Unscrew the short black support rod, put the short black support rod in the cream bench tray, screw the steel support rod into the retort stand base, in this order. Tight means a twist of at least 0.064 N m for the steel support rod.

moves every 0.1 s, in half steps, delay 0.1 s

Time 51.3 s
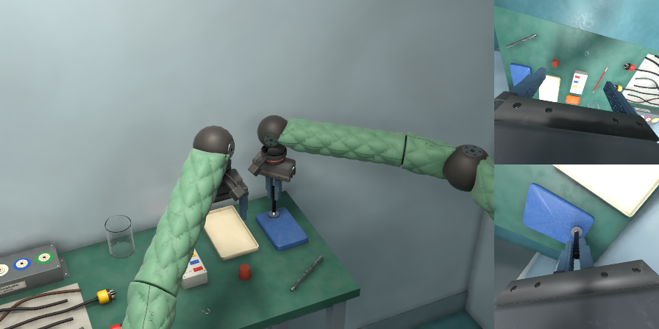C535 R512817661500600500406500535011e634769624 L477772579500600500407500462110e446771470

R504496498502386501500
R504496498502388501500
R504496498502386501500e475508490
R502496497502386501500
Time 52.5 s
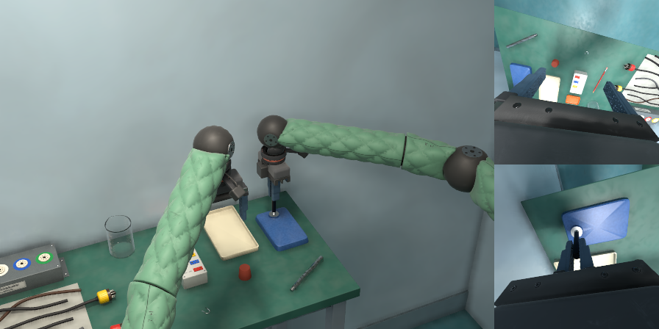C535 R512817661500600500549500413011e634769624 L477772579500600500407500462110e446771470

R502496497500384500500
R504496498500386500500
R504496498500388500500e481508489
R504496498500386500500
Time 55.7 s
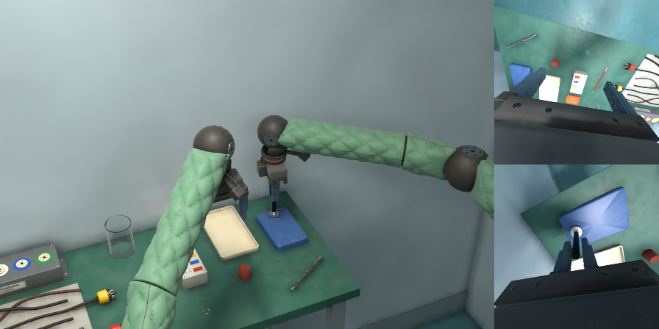C535 R512817661500600500511500401019e634769624 L477772579500600500407500462110e446770470

R503496500500614500500
R504494498500614500500e481504489
R504496498499614502500
R504496498499616502500e480508490
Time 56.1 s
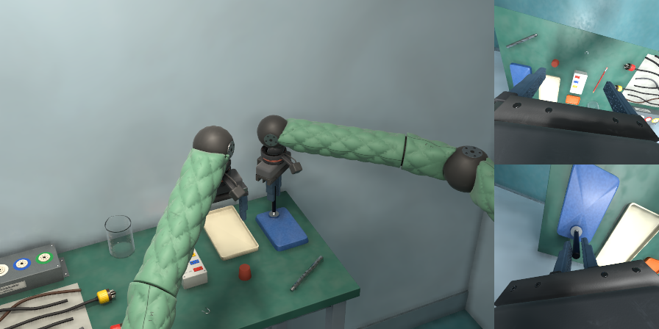C535 R512817661500600500436500423019e634769624 L477772579500600500407500462110e446771470

R504498498500614500500
R503496500500614500500e477506488
R501498498500614500500
R503496500499614502500e475504490
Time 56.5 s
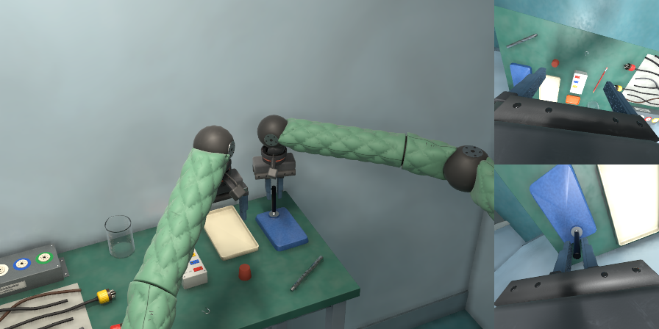C535 R512817661500600500400500495019e634769624 L477772579500600500407500462110e446771470

R502496497499614502500
R504496498500612500500
R504496498500612500500e478510489
R503496500500612500500
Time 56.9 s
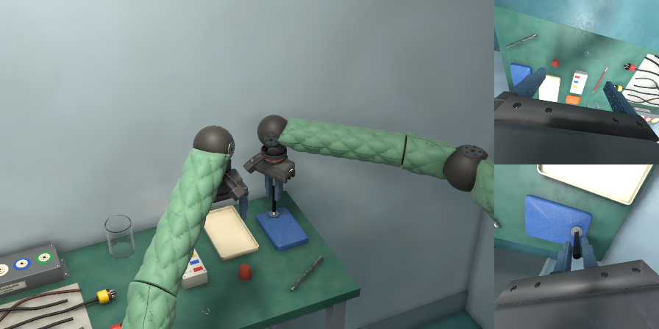C535 R512817661500600500428500570019e634769624 L478772579500600500407500462110e446771470

R504496498500606500500e481502489
R502500497500570500500
R503496500500528500500
hold
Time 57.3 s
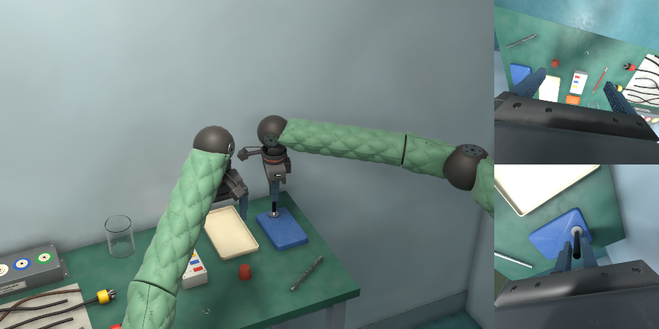C535 R512817661500600500489500599019e634768624 L477772579500600500407500462110e446770470

R504496498499500502481
hold
hold
hold
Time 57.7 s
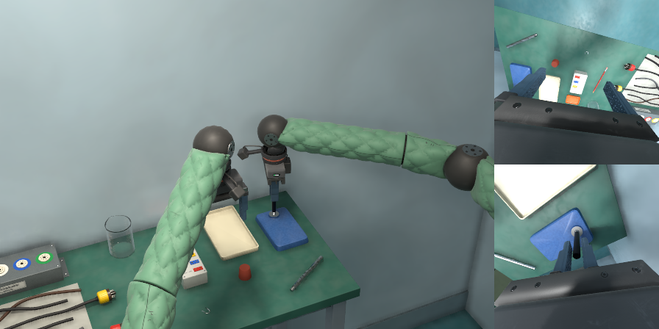C535 R512817661500600499491501600014e634768624 L477772579500600500407500462110e446770470

hold
hold
R502496497502454501500 L513500507507500505497
R502496497502410501500 L521504515514498508491e500500503
R502496497500388500500 L532508528521496512500e500498503
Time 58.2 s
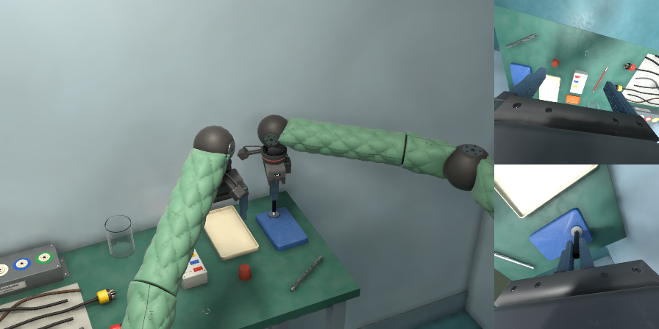C535 R512817661500600500480500598011e634768624 L478773580499600502407500462110e446770470

R502496497500384500500e475508487 L540512536526496516487
R502496497500384500500 L549516542529496518500
R504496498502386501500e477506491 L549514545533496519493
R504496498502386501500 L549514545533496519500
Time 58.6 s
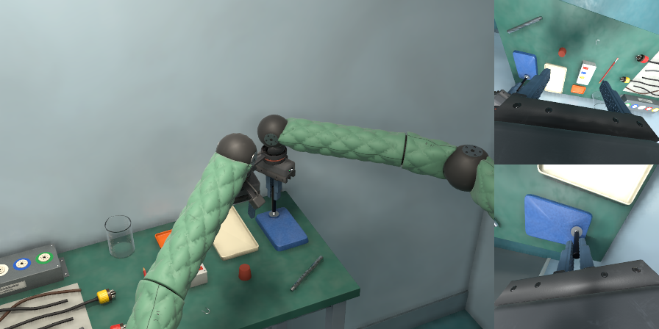C535 R512817661500600500415500553011e634769624 L485776587489598518409497459094e446770470

R502496497502386501500 L550514543533496519494
R502496497500384500500e477508488 L552514544533496519500
R502496497502388501500 L549512542533496519493
R502496497502384501500 L550512543535494520500
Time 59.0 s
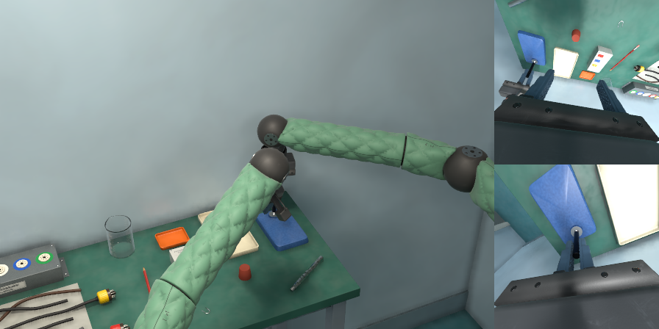C535 R512817661500600500403500476011e634769624 L495779596475588540411495455081e447772474

R502496497500386500500e477512488 L550512543533494519493
R502496497500388500500 L551512542533496519500
R502496497502388501500 L550512540533496519493
R502496497500386500500e481510489 L551512542533496519500e508524550
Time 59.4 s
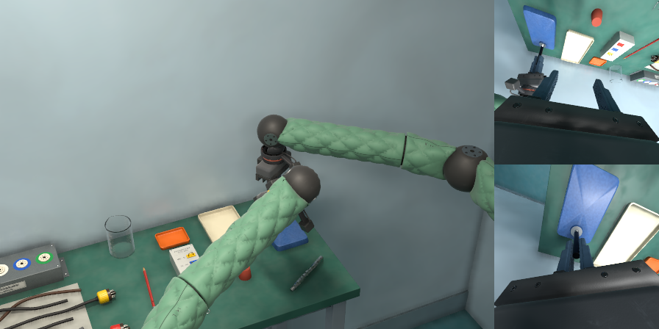C535 R512817661500600500452500412011e634769624 L505782605462572558413494450067e448775482

R504496498500386500500 L551510542533496519494e513522554
R504496498500386500500 L551510542532496520500
R504494498500386500500e478506489 L553510540534496522493
R504494498500384500500 L553508540535496520500
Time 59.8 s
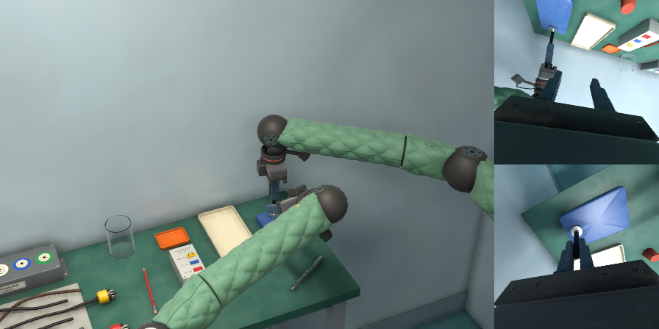C535 R512817661500600500530500405011e634770624 L515786614452552571416495446054e450779492

R504494498500386500500 L554510538533494519493
R502492497500388500500e481508489 L552508537533494519500
R502492497500386500500e481504489 L554508538532496520494
R504492498502386501500e481508492 L549508535530496519500
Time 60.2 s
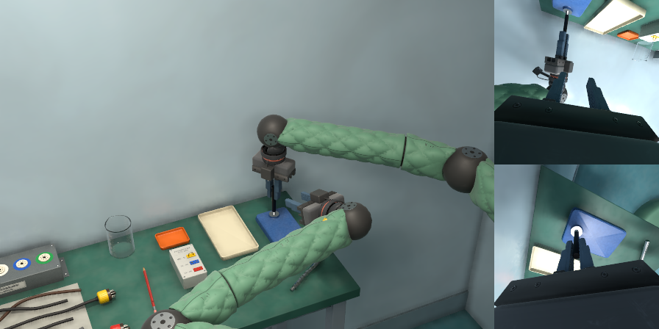C535 R512817661500600500590500457011e634769624 L525788623444526578418497442040e455786507

R504496498500388500500e478512489 L542508530527496517500
R503494500500386500500 L534506524522496513500
R501494498500388500500e481510489 L524500515516498509500
R502494497500388500500 L515498506
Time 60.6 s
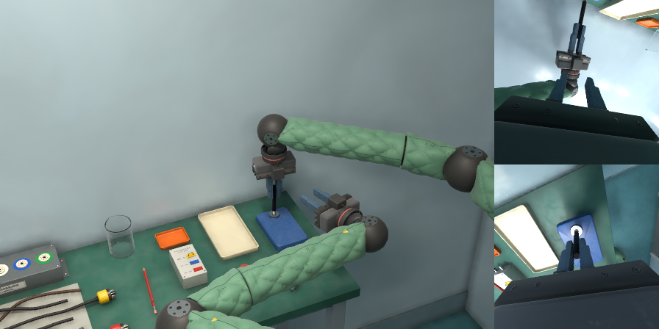C535 R512816661500600500593500537011e633769624 L534790629440504580420499439034e461791519

R502492497500396500500e481506489 L507496500503500502497
R502490497499432502500e483504490 L503496500502500501497
R503488500
L503498500
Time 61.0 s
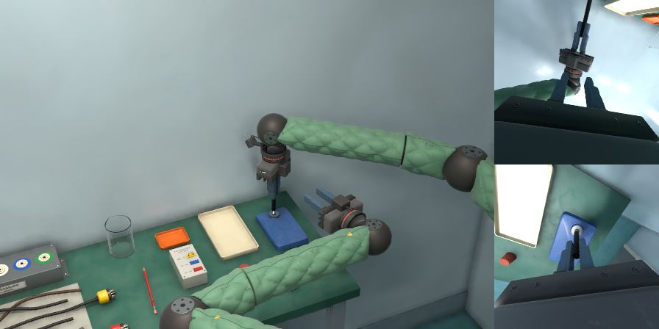C535 R512815661500600500549500587011e634769624 L535790630439500580420500439031e462792521

hold
R504496498
hold
hold
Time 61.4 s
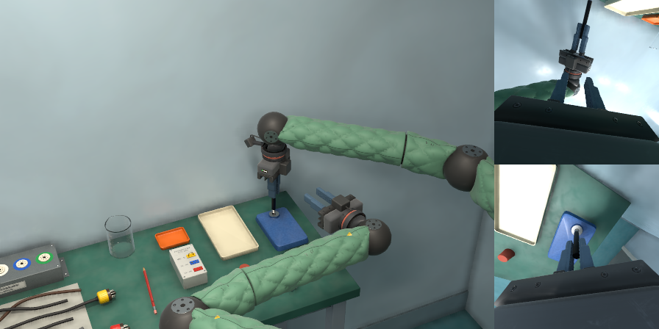C535 R512815661500600499547501588011e634768624 L535791630439500580420500439031e462792521

hold
hold
hold
L507494497
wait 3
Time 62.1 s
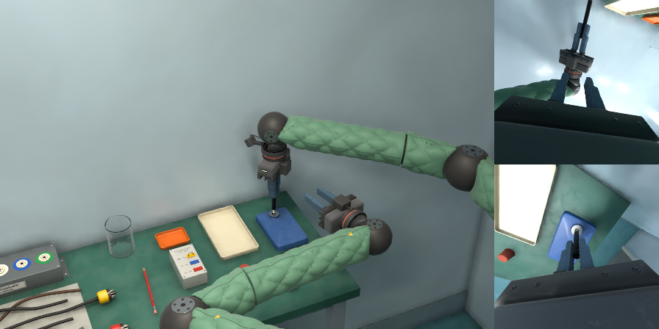C535 R512815661500600499547501588011e634768624 L536790630439500580420500439031e463792521

R501476498
R501452498 L499496502
R502424497503500500500 L490498515e498500496
R504408498 L477500533e496500495
R504398498 L459502554e500500497
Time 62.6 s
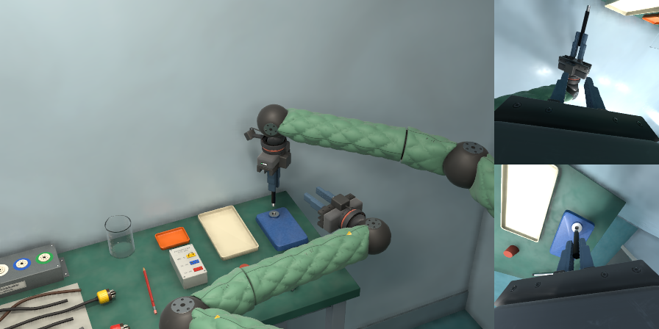C535 R512807661500600500547500588011e633764623 L534790631439500579421500439031e462792521

R504406498 L446504569e500504497
R501424498 L439504579e502504501
R503448500 L445506574e504506505
R504472498 L457504557e504506505
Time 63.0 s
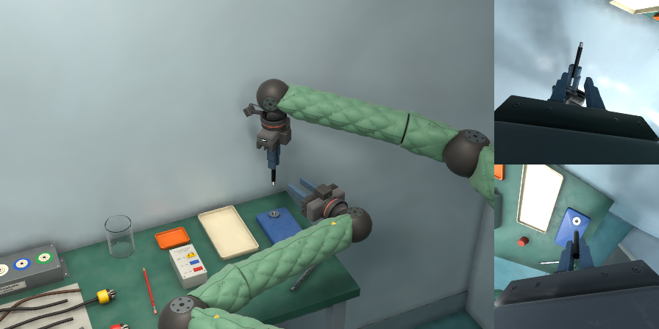C535 R512788661500600500547500588011e631754620 L524792645439500579421500439031e462791520

L472500539e506504509
L487498518e504506505
hold
hold
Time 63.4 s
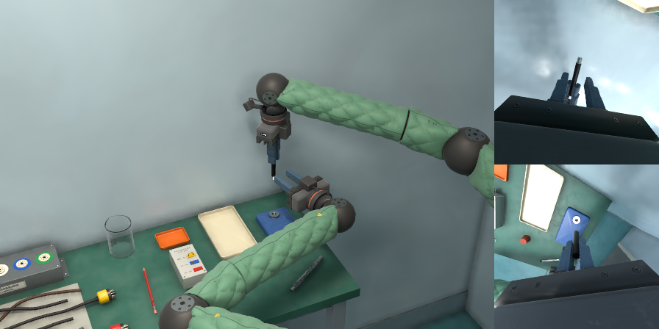C535 R512786661500600500547500588011e631753620 L517793654439500579421500439031e462791521

hold
L492498514499500502495
L481498530499500502490
L474498536
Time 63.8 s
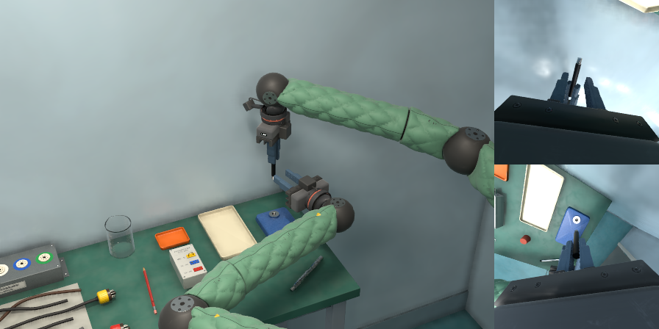C535 R512785661500600500547500588011e631753620 L516793655439500579421500439031e462791521

L478498531e508504513
L490498517
L499496504
hold
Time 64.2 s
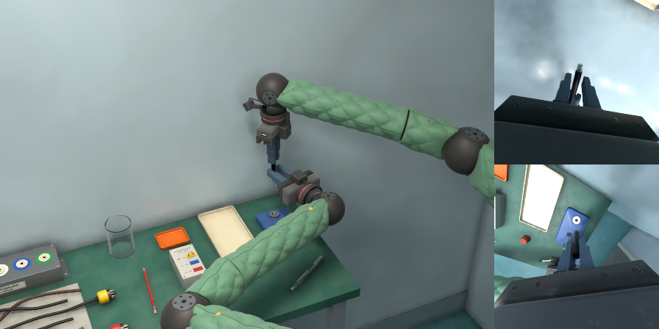C535 R512785661500600500547500588011e631753620 L511793662439500579421499439021e463791522

L504496498498500499479
L503496500
L503496500500500500500
hold
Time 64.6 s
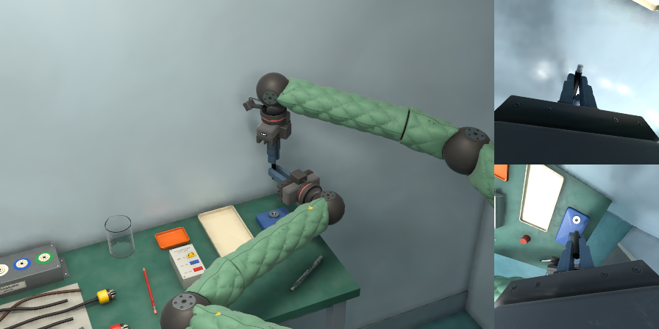C535 R512785661500600500547500588011e631753620 L511793662439501579421499439011e463791522

hold
hold
R504498498500500500512
hold
hold
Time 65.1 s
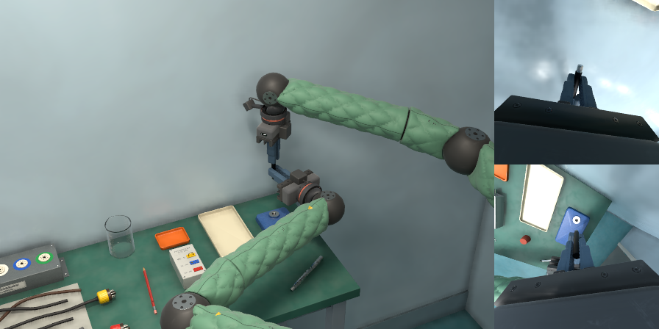C535 R512785661500600501547500588012e631753620 L511793662439501579421500439011e463791522

hold
R502486497
R504468498
R504448498500500500507
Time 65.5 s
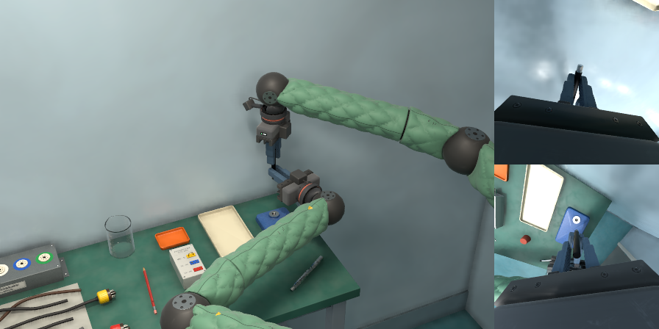C535 R512784661500600500547500588023e630753620 L511793662439501579421499439011e463791522

R504434498
R502434497497500500509e460472469 L499496487
R504446498 L492498470498500499500
R504466498500500500500 L482502463492502494500
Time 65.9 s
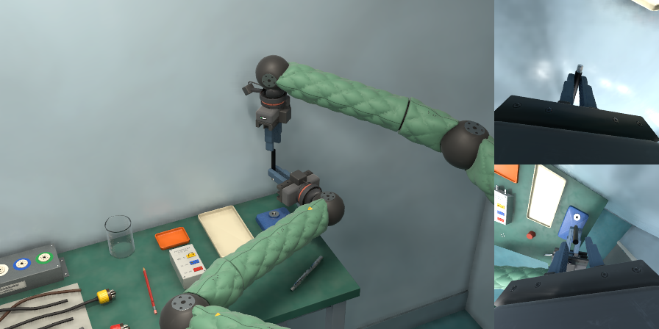C535 R512772661500600499547501588032e628746617 L511793660439501579421499439011e463791521

R504482498 L476510468481502489500
L474514479472504485500e485484472
L475516487467506481500e487480476
L477516491468506480500e490482480
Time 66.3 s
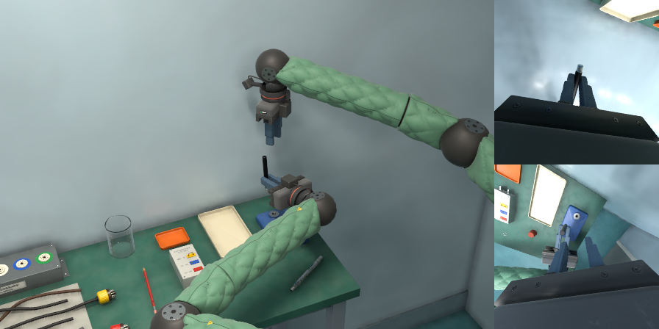C535 R512769661500600500547500588032e627744616 L505796655442517579419497441011e459789514

L477516494466504478500e494486488
L477518494465504480500e496488492
L477518491467506481500e496482492
L475518490467506481500
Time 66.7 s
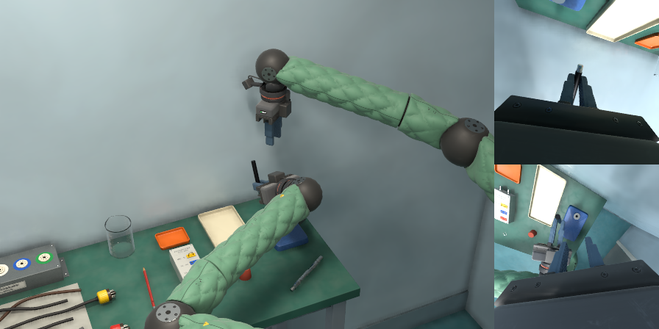C535 R512769661500600500547500588032e627744616 L500801654449544574416495445011e457784510

L478516489467504481500
L480512490466504478500
L480514490466506478500
L478516489467506481500
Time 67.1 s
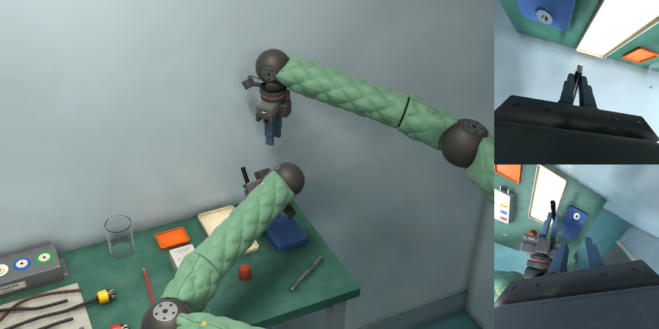C535 R512769661500600500547500588032e627744616 L495805652460567562414495450011e456780508

L478514489467504481500
L479514488467504481500e508492520
L479514488467504481500
L478512487467506481500
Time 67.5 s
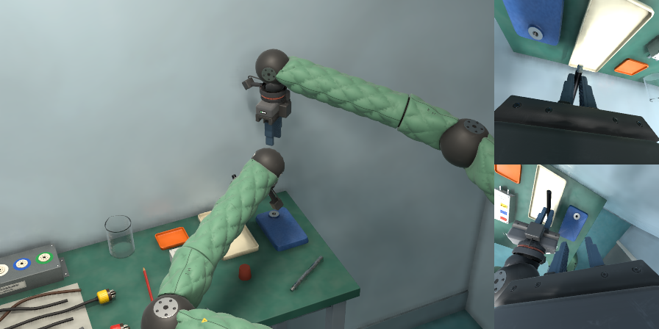C535 R512769661500600500547500588032e627744616 L490809650472585545411495454011e456778509

L478512487465506480500
L478512487467504481500
L480510486467504481500
L480516486467504481500
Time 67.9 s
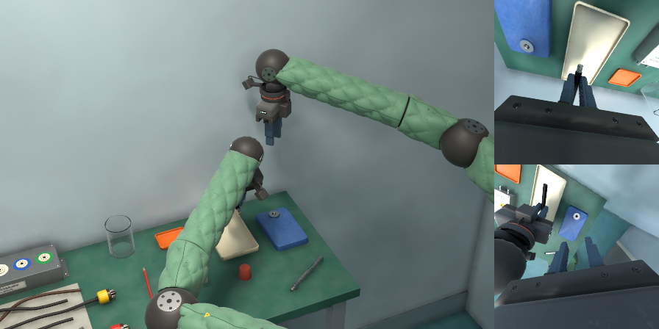C535 R512769661500600500547500588032e627744616 L485813647486596524409497458011e458777513

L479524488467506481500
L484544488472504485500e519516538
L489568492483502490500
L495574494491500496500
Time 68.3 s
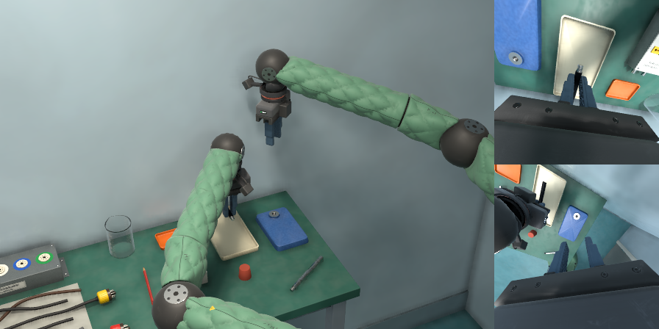C535 R512769661500600500547500588032e627744616 L480821645499600502408500462011e461778519

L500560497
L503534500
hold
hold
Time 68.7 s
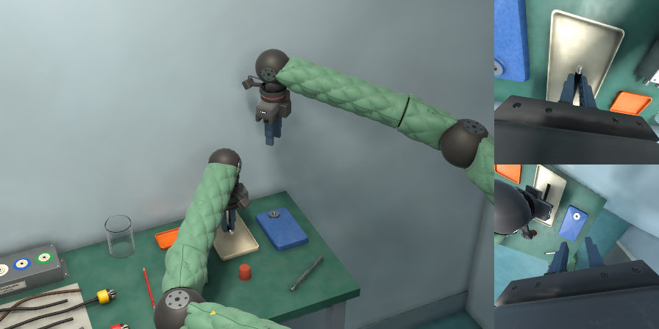C535 R512769661500600500547500588032e627744616 L480832645500600500408500462011e461784519

hold
hold
L501498498506500502500
L503502500512500504500
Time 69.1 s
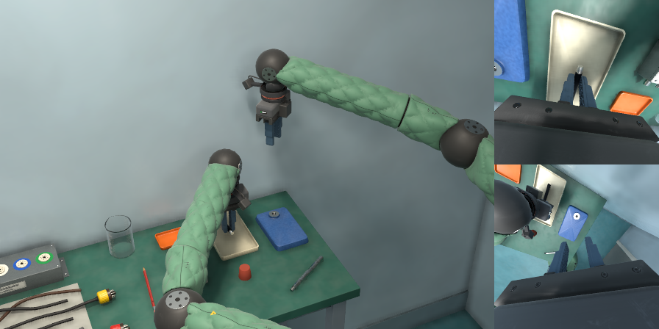C535 R512769661500600500547500588032e627744616 L480832645500600500408500462011e461784519

L501504498517500507500
L504504498519500508500
L503502500517500507500
L503500500511500505500
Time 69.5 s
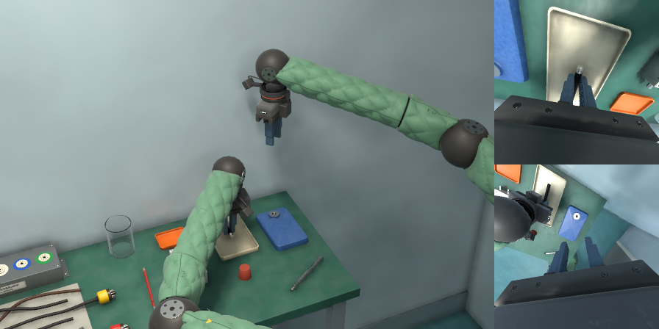C535 R512769661500600500547500588032e627744616 L480834645495599512408500462011e459786514

hold
L503498500502500501500
hold
hold
